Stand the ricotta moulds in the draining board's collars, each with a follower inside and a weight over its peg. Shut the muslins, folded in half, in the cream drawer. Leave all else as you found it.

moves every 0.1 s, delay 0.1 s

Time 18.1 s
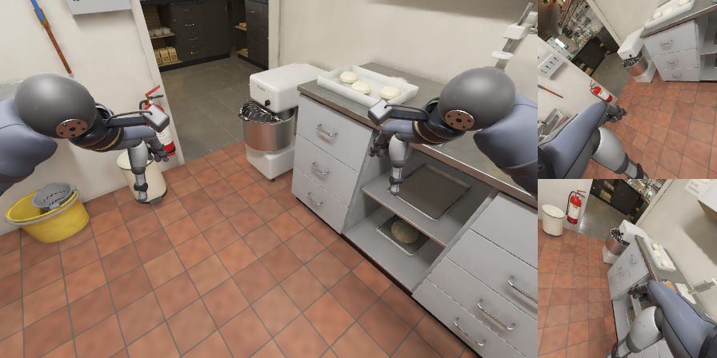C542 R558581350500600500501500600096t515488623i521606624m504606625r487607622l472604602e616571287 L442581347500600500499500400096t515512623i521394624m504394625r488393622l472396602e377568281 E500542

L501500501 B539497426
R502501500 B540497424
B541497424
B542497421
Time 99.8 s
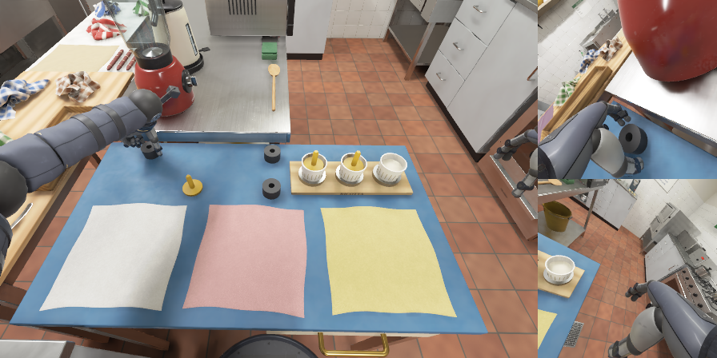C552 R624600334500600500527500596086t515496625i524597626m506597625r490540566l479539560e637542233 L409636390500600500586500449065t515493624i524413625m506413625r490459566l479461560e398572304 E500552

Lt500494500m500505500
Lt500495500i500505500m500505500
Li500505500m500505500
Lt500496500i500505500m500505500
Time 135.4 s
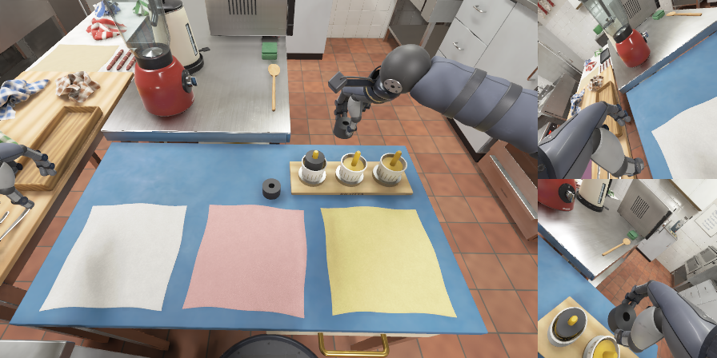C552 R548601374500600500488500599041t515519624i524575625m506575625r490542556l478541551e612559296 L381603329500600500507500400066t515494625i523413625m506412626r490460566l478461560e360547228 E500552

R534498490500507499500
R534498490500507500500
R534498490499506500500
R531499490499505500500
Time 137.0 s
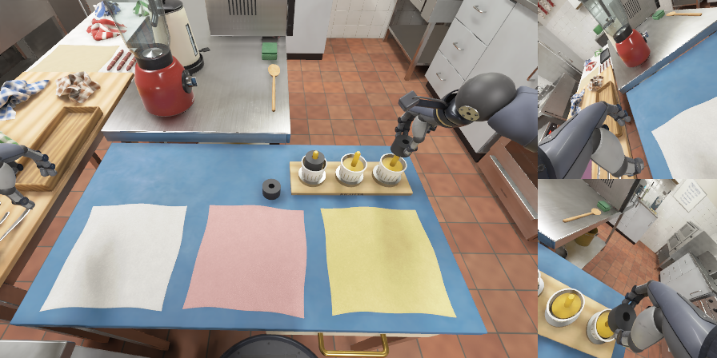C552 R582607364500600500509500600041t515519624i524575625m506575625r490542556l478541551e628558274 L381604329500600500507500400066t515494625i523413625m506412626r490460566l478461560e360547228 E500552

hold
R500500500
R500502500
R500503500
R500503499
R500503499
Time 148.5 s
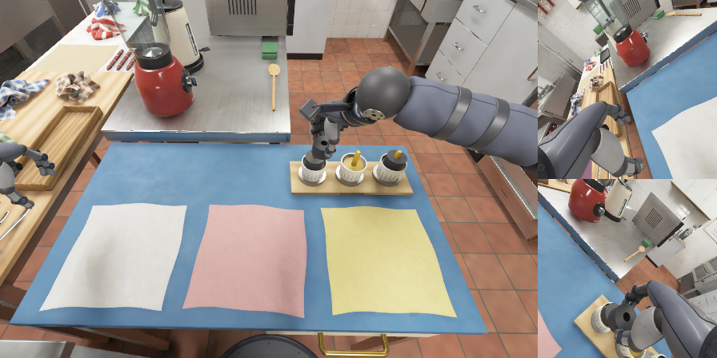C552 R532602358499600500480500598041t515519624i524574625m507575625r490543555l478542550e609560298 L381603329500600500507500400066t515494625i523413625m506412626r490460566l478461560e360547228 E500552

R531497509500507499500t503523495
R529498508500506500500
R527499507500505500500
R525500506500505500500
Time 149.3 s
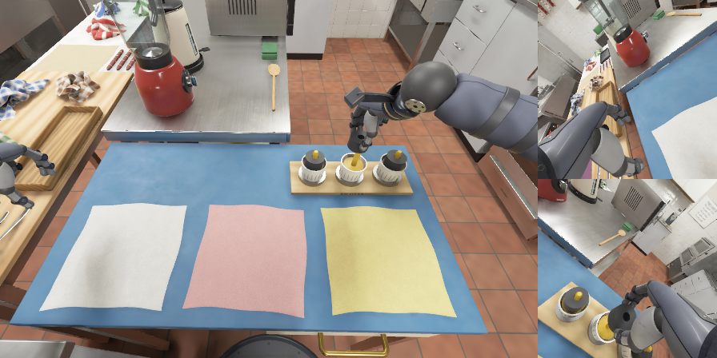C552 R554603363500600500495500600041t516519625i524574625m507575625r490543555l478542550e619560288 L381603329500600500507500400066t515494625i523413625m506412626r490460566l478461560e360547228 E500552

R504508501
R501506500501500500500e501498499
R500503499e501498499
R500499499
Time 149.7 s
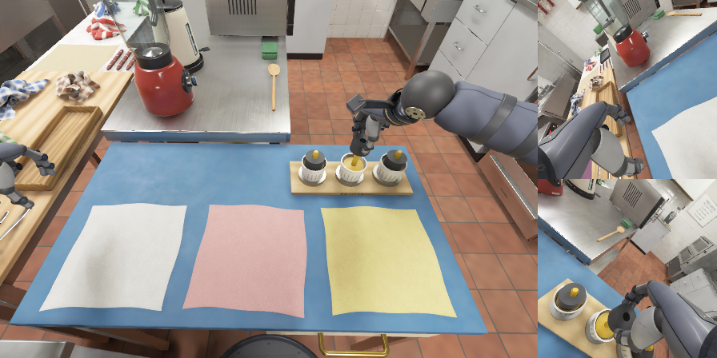C552 R556606364500600500496500600041t516519625i524574625m507575625r490543555l478542550e620560287 L381603329500600500507500400066t515494625i523413625m506412626r490460566l478461560e360547228 E500552

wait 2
Rt501523494m499489497
hold
R500500499
R499502499
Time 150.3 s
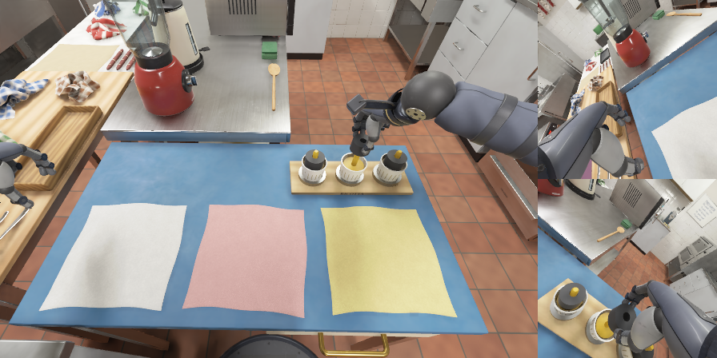C552 R556606364500600500496500600041t516519624i524574625m506575625r490543555l478542550e620560287 L381603329500600500507500400066t515494625i523413625m506412626r490460566l478461560e360547228 E500552

R499503499
R500503499
R500503499
R500503500
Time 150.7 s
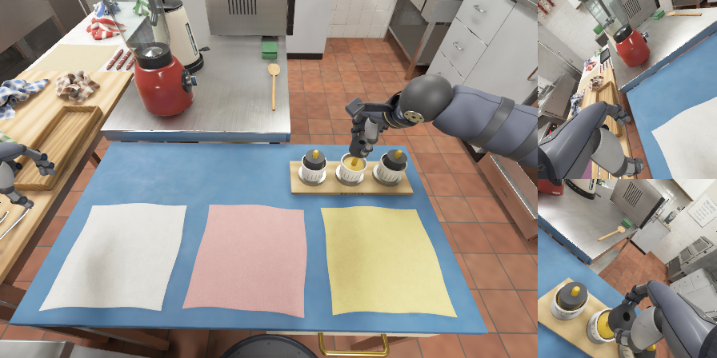C552 R556608364500600500496500600041t516519624i524574625m506575625r490543555l478542550e620560287 L381603329500600500507500400066t515494625i523413625m506412626r490460566l478461560e360547228 E500552

R500503500
R500504499t500523495
R500506499
R500508499
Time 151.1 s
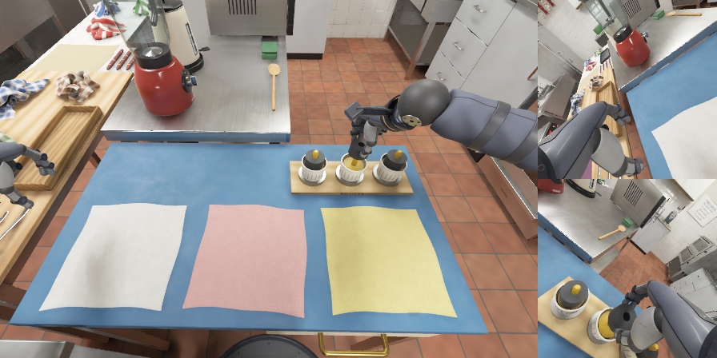C552 R556610364500600500496500600041t516519624i524574625m506575625r490543555l478542550e620561287 L381603329500600500507500400066t515494625i523413625m506412626r490460566l478461560e360547228 E500552

R500509500
R500510500
R500510500
R500510499
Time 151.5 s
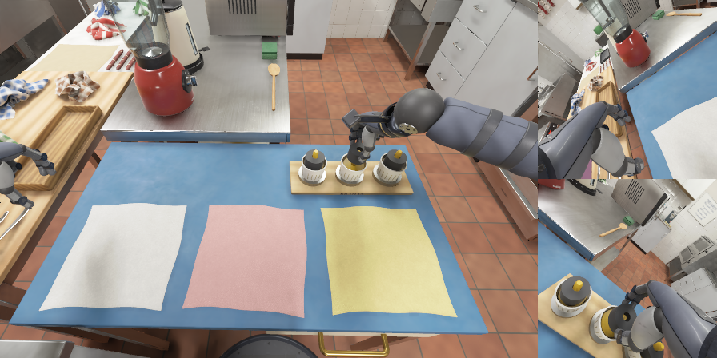C552 R556614364500600500495500600041t515519624i524574625m506576626r490543555l478542550e619563287 L381603329500600500507500400066t515494625i523413625m506412626r490460566l478461560e360547228 E500552

R500509499
R500509499
R500506500
R500504500
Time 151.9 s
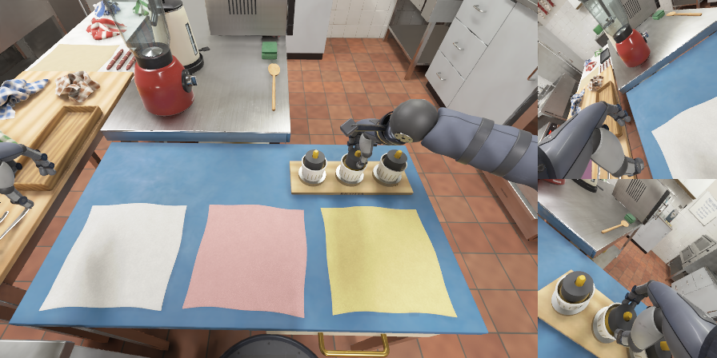C552 R556619364500600500496500600041t515519624i524574625m506576626r490543555l478542550e619565286 L381603329500600500507500400066t515494625i523413625m506412626r490460566l478461560e360547228 E500552

hold
hold
R500501500t501517496i499491498m500491497
Rt500506499i500497499m500497499
Rt500499500i500501500m500501500
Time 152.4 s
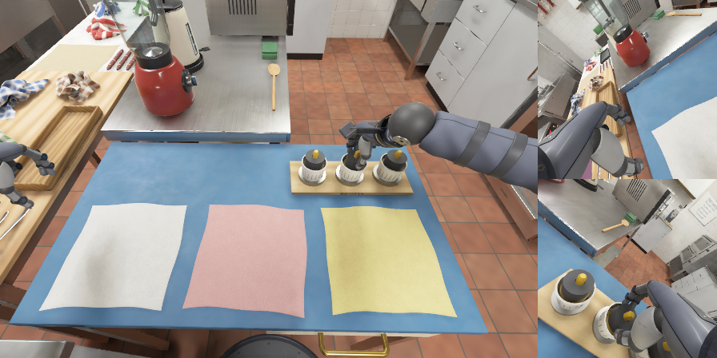C552 R556620364500600500496500600042t515518624i524574625m506576625r490543555l478542550e619566287 L381603329500600500507500400066t515494625i523413625m506412626r490460566l478461560e360547228 E500552

Rt500498500i500502500m500502500
Rt500497500i500503500m500503500
Rt500496500i500504500m500504500
Rt500489500i500511500m500511500r500498504l500498504
R500500499t500491500m500508500l500499503
Rr500498507l501498505
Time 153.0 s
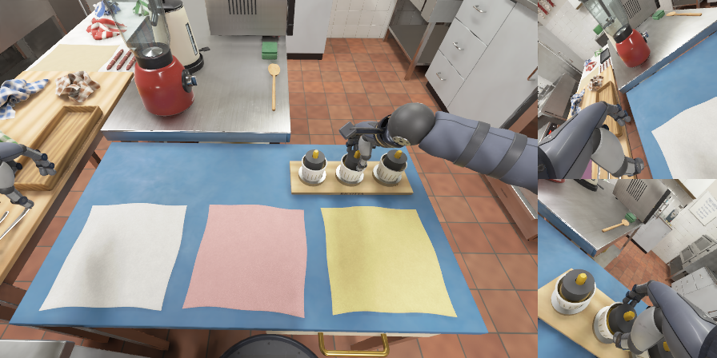C552 R556620364500600500496500600055t515512625i524581625m506582626r490543556l478541551e619566287 L381603329500600500507500400066t515494625i523413625m506412626r490460566l478461560e360547228 E500552

Rr500500504l501499503
Rr500500502
Rr500500502l500500502
hold
Rr500500502
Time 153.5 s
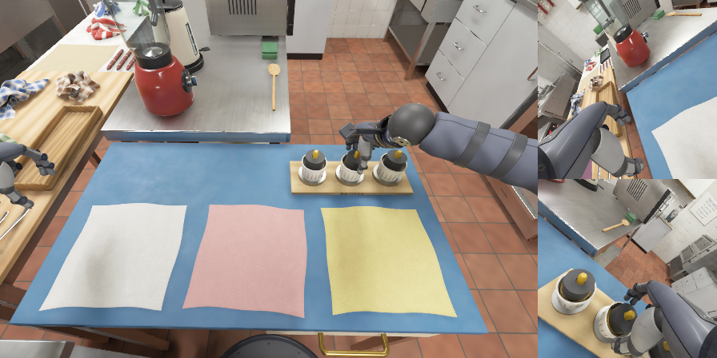C552 R556621364500600500496500600066t515506624i524587625m506587625r490541563l478539557e619566286 L381603329500600500507500400066t515494625i523413625m506412626r490460566l478461560e360547228 E500552

Rr500500502l501500502
R500499500
R500494500
R500488500r500499501
R500482500
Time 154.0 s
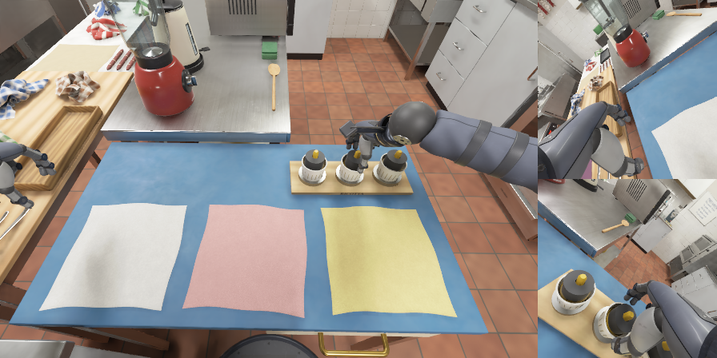C552 R556619364500600500496500600066t515506624i524587625m506587625r490541566l479539559e619566286 L381603329500600500507500400066t515494625i523413625m506412626r490460566l478461560e360547228 E500552

R500480500
R500481500e501490501
R500484500e501490501
R500486500
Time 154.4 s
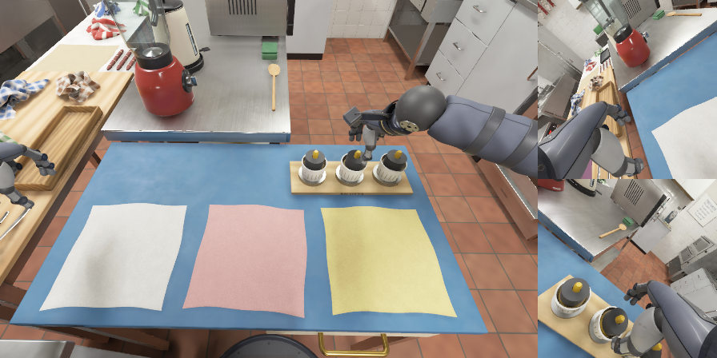C552 R556611364500600501496499600066t515506624i524587625m506587625r490540566l479539559e620563287 L381603329500600500507500400066t515494625i523413625m506412626r490460566l478461560e360547228 E500552

R500490500
R500494500
hold
hold
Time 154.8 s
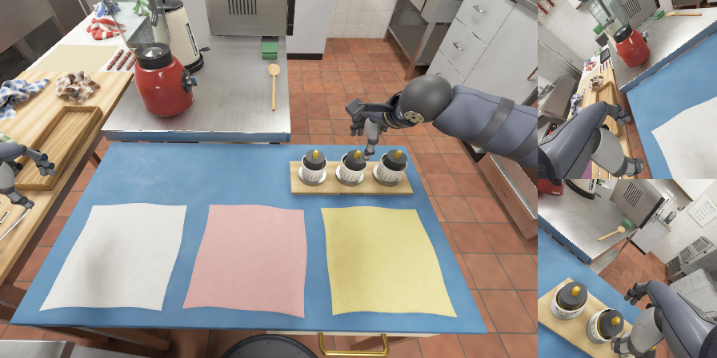C552 R556608364500600500496500600066t515506624i524587625m506587625r490540566l479539559e620560287 L381603329500600500507500400066t515494625i523413625m506412626r490460566l478461560e360547228 E500552

B499500500
B493500500
B480500500
B466500500
B454500499
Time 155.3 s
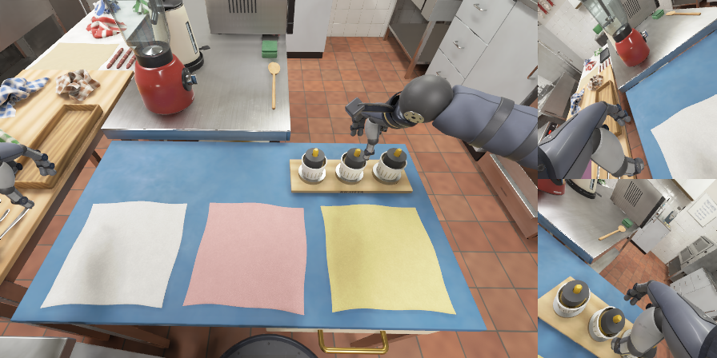C552 R556608363500600500496500600066t515506624i524587625m506587625r490540566l479539559e620560283 L381604328500600499507499400066t515494625i523413625m506412626r490460566l478461560e360547224 E500552

B445500499
B439500499
B438500500
B441500500
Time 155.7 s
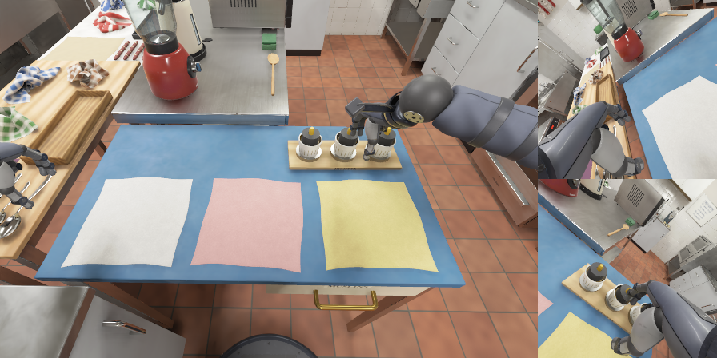C552 R556608364500600500496500600066t515506624i524587625m506587625r490540566l479539559e620561287 L381603329500600500507500400066t515494625i523413625m506412626r490460566l478461560e360547228 E500552

B447500500
B457500499
B469500499
B483500500
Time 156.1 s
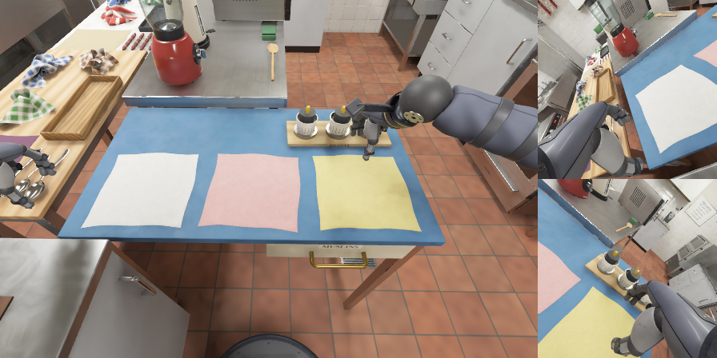C552 R556607364500600501496499600066t515506624i524587625m506587625r490540566l479539559e620561288 L381603329500600500507500400066t515494625i523413625m506412626r490460566l478461560e360547229 E500552

hold
R500502504499500500500
hold
hold
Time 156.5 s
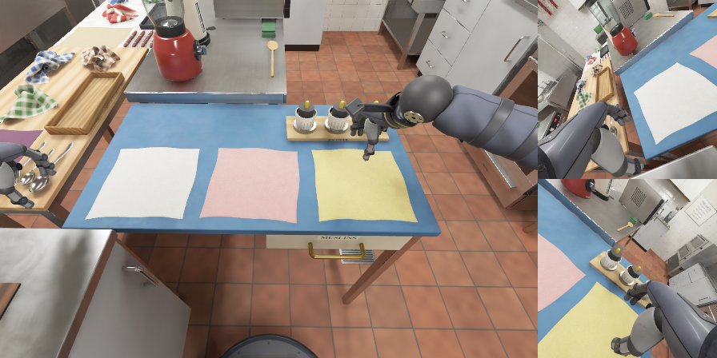C552 R556608364500600500496500600066t515506624i524587625m506587625r490540566l479539559e620560287 L381603329500600500507500400066t515494625i523413625m506412626r490460566l478461560e360547228 E500552

hold
hold
hold
hold
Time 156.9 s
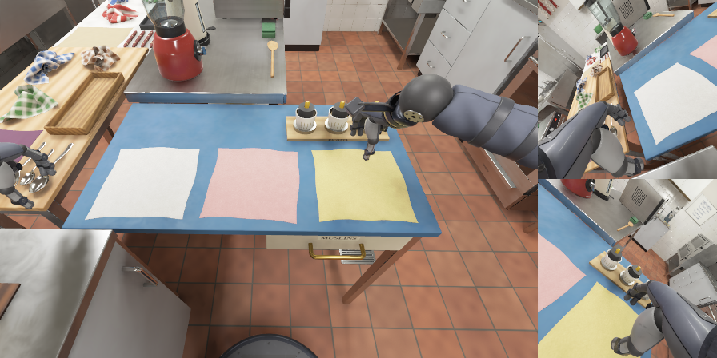C552 R556607364500600500496500600066t515506624i524587625m506587625r490540566l479539559e620561288 L381603329500600500507500400066t515494625i523413625m506412626r490460566l478461560e360547228 E500552

E496505
E486517
E478527
E480524
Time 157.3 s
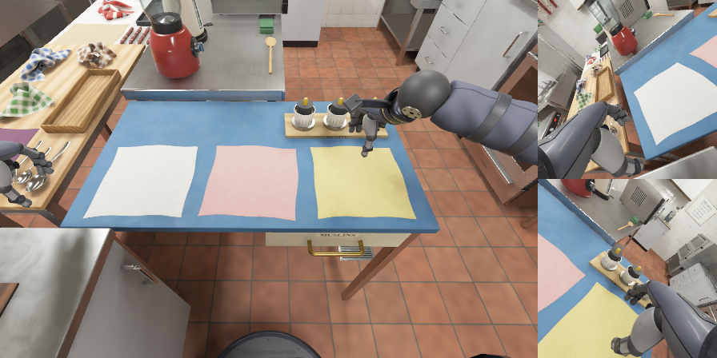C553 R554607365500600500494500600066t515506624i524587625m506587625r490540566l479539559e619560289 L380603327500600500509500400066t515494625i523413625m506412626r490460566l478461560e360547226 E499553

hold
hold
hold
hold
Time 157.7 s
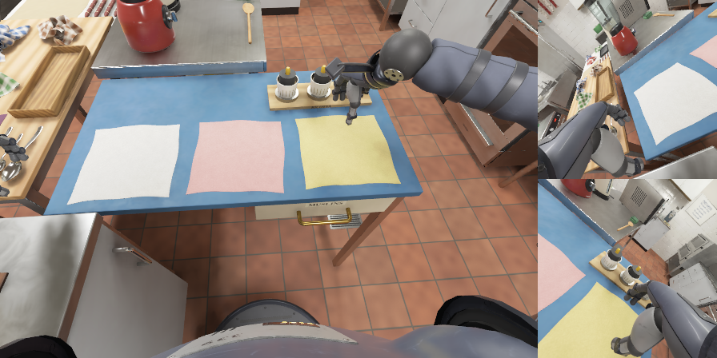C558 R544606370500600500487500599066t515506624i524587625m506587625r490540566l479539559e615559299 L374601320500600500516500401066t515494625i523413625m506412626r490460566l478461560e361545218 E495558

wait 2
R500504495t500502500i500497500m501497500
R500509489t500511500i500488500m501489500
R501514483500501500500t500512500i500487500m500488500
R500517479501501500500t500511500i500488500m500488500
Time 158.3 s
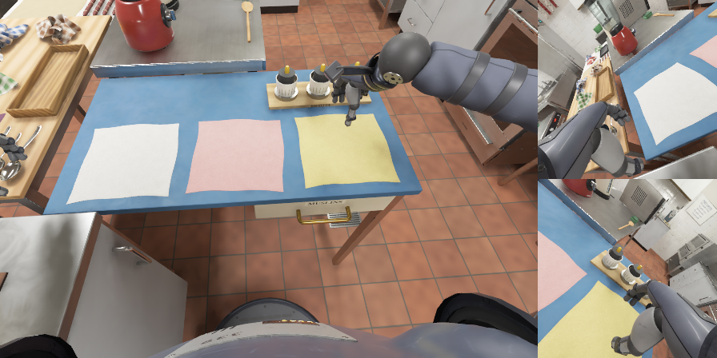C558 R544608368500600500487500599059t515509624i524583625m507583626r490540566l479539559e615559298 L374601320500600500516500401066t515494625i523413625m506412626r490460566l478461560e361545218 E495558

R500521474502501500500t500509500i500495500m500495500
R500523470502501501500t500502500i500496500m500496500
R500525467503501501500t500503500
R499526465503501500500i499498500m500497499
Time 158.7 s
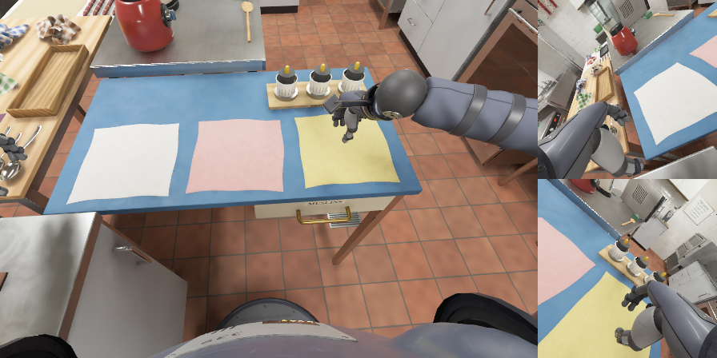C558 R544617356499600503489497599036t515521625i524571625m506572626r490540566l479539559e620564291 L374601320500600500516500401066t515494625i523413625m506412626r490460566l478461560e361545218 E495558

R499525463504501500500t501510498i499495499m500494498r500501498l500500498
R499523463505501501500t500502500i500501500m500499500r500501500l500500501e507509485
R499520463506501501500t500499500i500501500m500502501l500500501
R498518463507501501500r500500501
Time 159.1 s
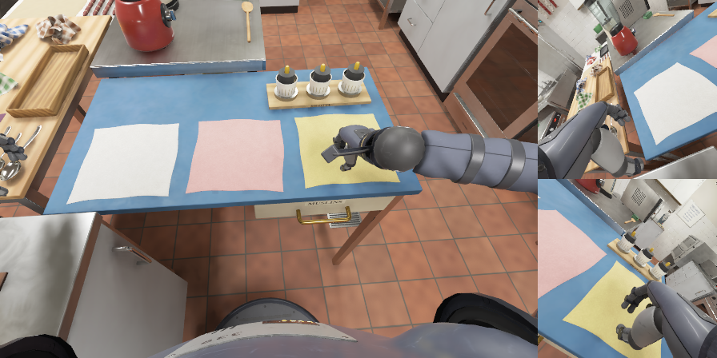C558 R544627342499600509490491599026t515527624i523568625m506567624r490541565l479539559e622568286 L374601320500600500516500401066t515494625i523413625m506412626r490460566l478461560e361545218 E495558

R498516464508501500500
R497513466509500500500
R497512468510500501500
R497512470511501501500
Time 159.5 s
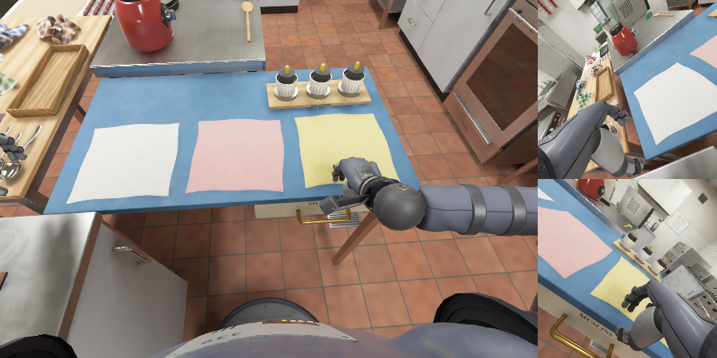C558 R543633327499598521491479597032t515523624i523570625m506570625r490541566l479539560e624574280 L374601320500600500516500401066t515494625i523413625m506412626r490460566l478461560e361545218 E495558

R496513473512501501500e496520491
R496514477513500501500e494520492
R496515481514500501500
R495515484514501501500
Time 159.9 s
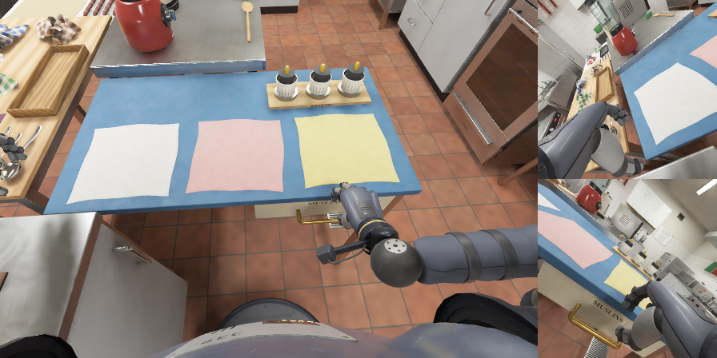C558 R541639316497593537493463593032t515523624i523570625m506570625r490541566l479539560e623582275 L374601320500600500516500401066t515494625i523413625m506412626r490460566l478461560e361545218 E495558

R496515486514501501500
R496515488514500501500
R497514491513500501500
R497513493512500501500
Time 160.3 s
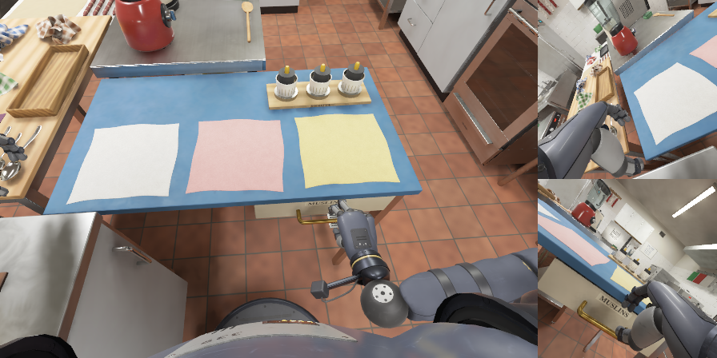C558 R539645311496583555494444583032t515523624i523570625m506570625r490541566l479539560e619592271 L374601320500600500516500401066t515494625i523413625m506412626r490460566l478461560e361545218 E495558

R498513495511500501500
R499513496510500501500
R500513499508500501500e491511501
R500512502507500500500
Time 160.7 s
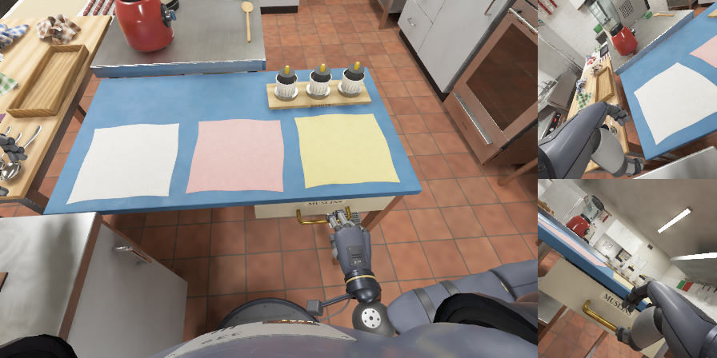C558 R538650309495573568495431573032t515523624i523570625m506570625r490541566l479539560e614599269 L374601320500600500516500401066t515494625i523413625m506412626r490460566l478461560e361545218 E495558

R500510505506500500500
R500509505504500500500
R500507504503500500500
R500506503503500500500
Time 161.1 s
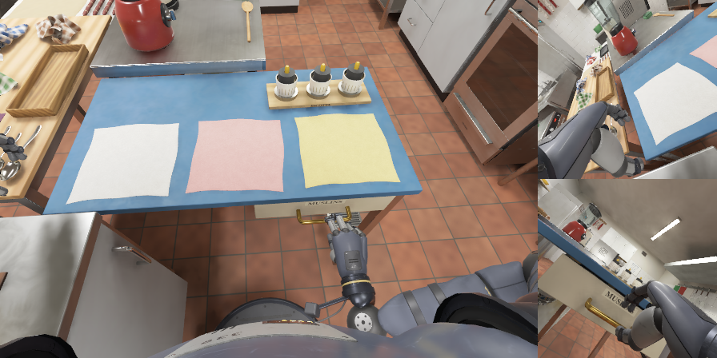C558 R538654310495566575496425566032t515523624i523570625m506570625r490541566l479539560e611602270 L374601320500600500516500401066t515494625i523413625m506412626r490460566l478461560e361545218 E495558

hold
R500501501
hold
hold
R500504504
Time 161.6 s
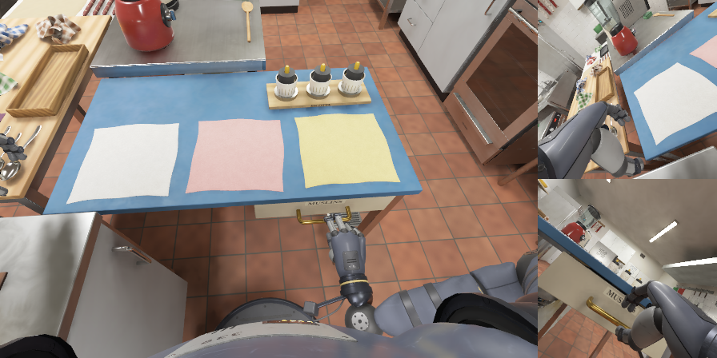C558 R538656311495564576496423564032t515523624i523570625m506570625r490541566l479539560e610603270 L374601320500600500516500401066t515494625i523413625m506412626r490460566l478461560e361545218 E495558

R499508509
R499510512
R499510512
R499510512
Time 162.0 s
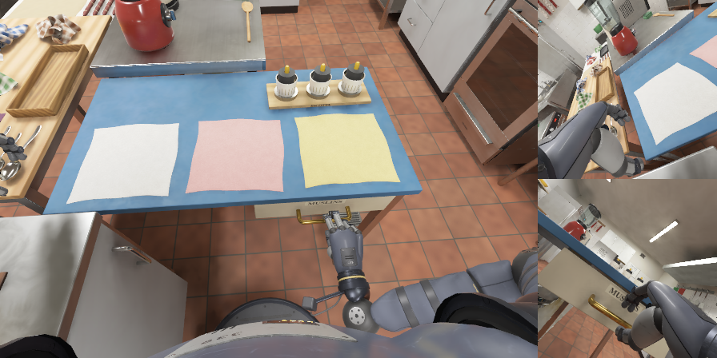C558 R538658315495564577496423564032t515523624i523570625m506570625r490541566l479539560e609604271 L374601320500600500516500401066t515494625i523413625m506412626r490460566l478461560e361545218 E495558

R499510511
R500509510
R500506508
R500503504
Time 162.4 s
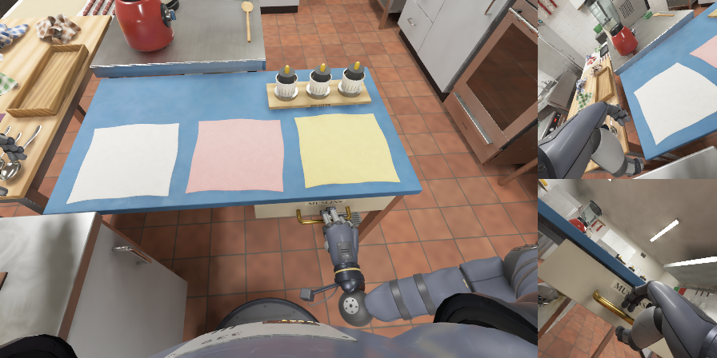C558 R538663320495564576495423564032t515523624i523570625m506570625r490541566l479539560e607605272 L374601320500600500516500401066t515494625i523413625m506412626r490460566l478461560e361545218 E495558

hold
R500500500
hold
Rt500504500i500497500m500495500
R500500500t500505500i500496500
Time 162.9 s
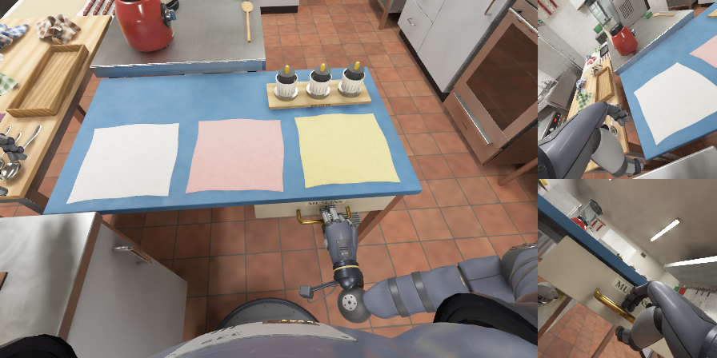C558 R538664320495564576496423564031t515523624i523570625m506570625r490541566l479539560e607605273 L374601320500600500516500401066t515494625i523413625m506412626r490460566l478461560e361545218 E495558

Rm500495500
Rt500504500i500496500m500495500
Rt500504500i500496500m500495500
Ri500496500m500494499
